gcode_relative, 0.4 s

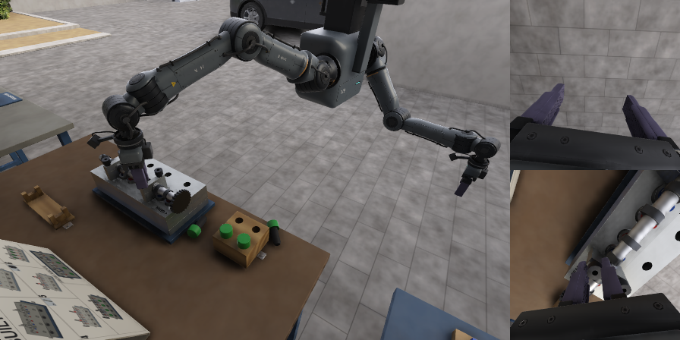R -89 -877 1029, 0 0 -100, -83 56 0, 23. L 614 183 746, 0 0 -100, 0 100 0, 94. Base. Camera 539 -1103 1526, -53 59 -61, 74 67 1

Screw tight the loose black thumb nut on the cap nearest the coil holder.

T1 G91 G1 X-0.5 Y-0.8 Z-0.1 A-0.1 B0.0 C-46.5 S12.2
